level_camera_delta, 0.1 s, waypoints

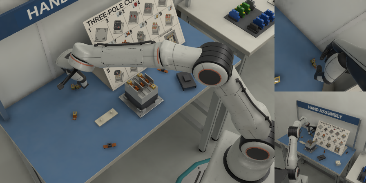R -243 1077 901, 15 98 14, -70 0 72, 12, tips 24 42 155, 25 89 157, 9 62 106, -14 57 93, -31 55 84. Base. Camera 1115, 0 79 62, 100 0 0

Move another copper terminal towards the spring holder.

R500500500500500500496t500502500i500499500m500500499l501501501 B500500500
